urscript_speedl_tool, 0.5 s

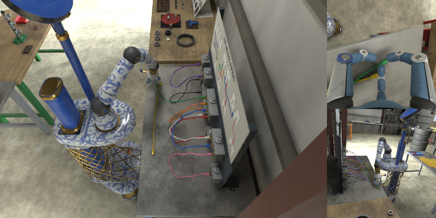R -129 1268 1224, -12 92 37, 68 -19 71, 27, tips 0 -21 133, 19 11 132, -19 11 132. Base. Camera 1305, -2 81 59, 100 3 0

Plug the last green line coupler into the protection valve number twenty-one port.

speedl(in_tool([-0.032, 0.052, 0.000, -0.07, -0.04, 0.21]), a=5)
rq_move(207)
set_thumb([0.000, 0.000, 0.000])
set_index([0.000, 0.000, 0.000])
set_middle([0.000, 0.000, 0.000])
set_base([0.000, 0.000, 0.000])
